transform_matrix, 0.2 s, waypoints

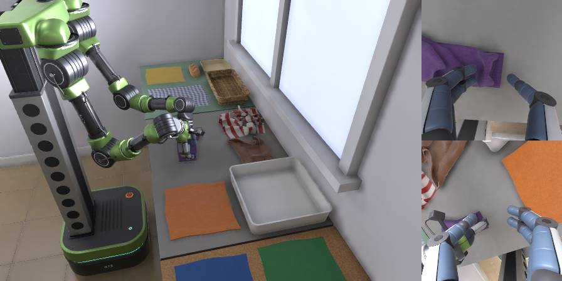R 507 -333 152, 32 13 -94, -47 -84 -27, 53, tips 0 -35 145, 12 35 146, -12 34 146. L 503 -212 36, 1 7 -100, -13 -99 -7, 53, tips 0 36 145, 12 -35 146, -12 -34 147. Base. Camera 357 -1368 975, 17 78 -60, 98 -22 -1
right matrix: 0.823 -0.470 0.319 0.507 -0.528 -0.839 0.128 -0.333 0.208 -0.274 -0.939 0.152; gripper: 0.053; thumb: 0.000 -0.035 0.145; index: 0.012 0.035 0.146; middle: -0.012 0.034 0.146
left matrix: 0.992 -0.127 0.011 0.503 -0.127 -0.989 0.073 -0.212 0.001 -0.074 -0.997 0.036; gripper: 0.053; thumb: 0.000 0.036 0.145; index: 0.012 -0.035 0.146; middle: -0.012 -0.034 0.147
base: 0.000 0.000 0.000

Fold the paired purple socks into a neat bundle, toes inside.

left matrix: 0.992 -0.127 0.013 0.503 -0.128 -0.989 0.072 -0.211 0.003 -0.073 -0.997 0.017
